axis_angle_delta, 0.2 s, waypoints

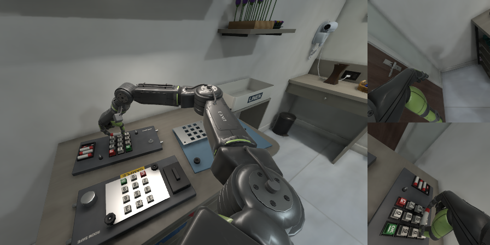R 604 -275 83, 12 -15 -98, 74 68 -1, 30, tips 15 15 124, 15 76 126, 6 45 63, -10 42 56, -22 42 51. L 386 444 225, 0 0 -100, -100 0 0, 96, tips 15 12 123, 21 -106 124, 4 -106 125, -13 -107 122, -28 -104 102. Base. Head -54 35. Camera 73 -71 475, 48 -66 -58, -81 -58 0

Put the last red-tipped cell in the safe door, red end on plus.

right position: 8.5 8.2 -0.5; rotation: 0.00 -0.04 1.00 12.5; gripper: 1.6; thumb: 0.1 0.9 -0.1; index: 0.1 -1.0 -0.1; middle: 0.0 0.0 0.0; ring: 0.0 0.0 0.0; little: 0.1 -0.1 0.1
left position: 0.0 0.1 0.0; rotation: -0.21 -0.98 -0.06 0.1
base: 0.0 0.1 0.0
